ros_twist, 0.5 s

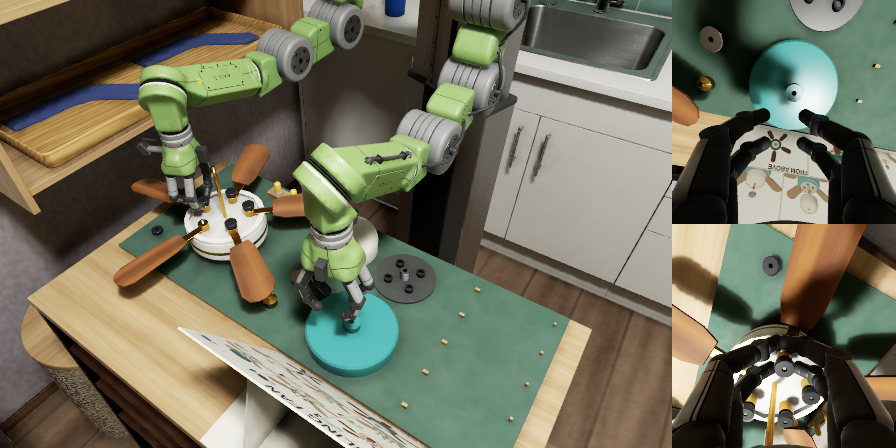R 600 -69 109, 0 0 -100, -71 -70 0, 0, tips 18 -8 142, 18 2 140, -18 17 145, -18 -17 146. L 535 349 139, 0 0 -100, -50 87 0, 31, tips 19 23 146, 18 -24 147, -18 -23 146, -18 24 147. Base. Camera 812 760 786, -41 -59 -69, -81 59 -3

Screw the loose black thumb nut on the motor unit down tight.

right_twist: {linear: {x: -0.036, y: -0.006, z: 0.000}, angular: {x: 0.00, y: -0.01, z: -2.20}}
right_gripper: {position: 0.018}
right_thumb: {thumb_x: 0.000, thumb_y: -0.056, thumb_z: 0.027}
right_index: {index_x: 0.000, index_y: 0.071, index_z: 0.040}
right_middle: {middle_x: 0.000, middle_y: 0.072, middle_z: 0.042}
right_ring: {ring_x: 0.000, ring_y: -0.069, ring_z: 0.043}
left_twist: {linear: {x: 0.000, y: 0.000, z: 0.000}, angular: {x: 0.00, y: 0.00, z: 0.00}}
left_gripper: {position: 0.031}
left_thumb: {thumb_x: 0.000, thumb_y: 0.000, thumb_z: 0.000}
left_index: {index_x: 0.000, index_y: 0.000, index_z: 0.000}
left_middle: {middle_x: 0.000, middle_y: 0.000, middle_z: 0.000}
left_ring: {ring_x: 0.000, ring_y: 0.000, ring_z: 0.000}
cmd_vel: {linear: {x: 0.000, y: 0.000}, angular: {z: 0.000}}
